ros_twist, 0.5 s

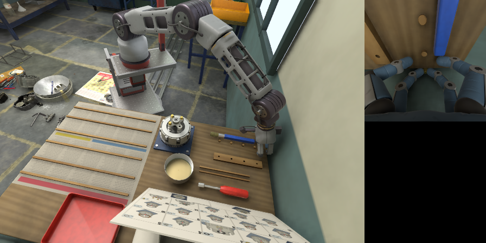R 1039 326 8, 19 26 -95, -81 59 0, 42, tips 18 -30 131, 18 28 130, -18 11 148, -18 -11 148. Camera 1223 -175 626, -56 31 -77, 43 90 5

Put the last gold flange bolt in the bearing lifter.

twist: {linear: {x: 0.000, y: -0.001, z: 0.013}, angular: {x: 0.00, y: 0.00, z: 0.00}}
gripper: {position: 0.042}
thumb: {thumb_x: 0.000, thumb_y: 0.000, thumb_z: 0.000}
index: {index_x: 0.000, index_y: 0.000, index_z: 0.000}
middle: {middle_x: 0.000, middle_y: 0.014, middle_z: 0.002}
ring: {ring_x: 0.000, ring_y: -0.009, ring_z: 0.000}
